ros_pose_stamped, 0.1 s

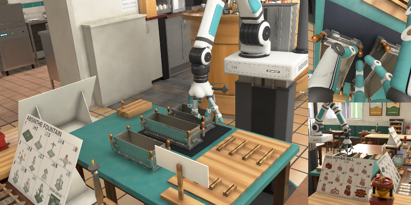R 466 -53 941, 0 0 -100, 80 -61 0, 22, tips 0 -19 147, 109 -35 132, 11 15 146, -11 15 146, -112 -36 130. Base. Camera 1520 599 1497, -70 -61 -37, -62 78 -9
pose: {position: {x: 0.4659, y: -0.0527, z: 0.9412}, orientation: {x: 0.896, y: 0.444, z: -0.001, w: 0.002}}
gripper: {position: 0.0223}
thumb: {thumb_x: 0.0000, thumb_y: -0.0191, thumb_z: 0.1466}
index: {index_x: 0.1094, index_y: -0.0354, index_z: 0.1317}
middle: {middle_x: 0.0114, middle_y: 0.0153, middle_z: 0.1465}
ring: {ring_x: -0.0114, ring_y: 0.0154, ring_z: 0.1464}
little: {little_x: -0.1116, little_y: -0.0365, little_z: 0.1302}
base: {forward: 0.0000, left: 0.0000, turn_left: 0.000}

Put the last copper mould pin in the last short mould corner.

pose: {position: {x: 0.4655, y: -0.0588, z: 0.9694}, orientation: {x: 0.898, y: 0.440, z: -0.002, w: 0.002}}
gripper: {position: 0.0239}
thumb: {thumb_x: 0.0000, thumb_y: -0.0201, thumb_z: 0.1466}
index: {index_x: 0.1117, index_y: -0.0365, index_z: 0.1295}
middle: {middle_x: 0.0120, middle_y: 0.0160, middle_z: 0.1464}
ring: {ring_x: -0.0120, ring_y: 0.0164, ring_z: 0.1464}
little: {little_x: -0.1119, little_y: -0.0368, little_z: 0.1303}
base: {forward: 0.0001, left: -0.0002, turn_left: 0.000}
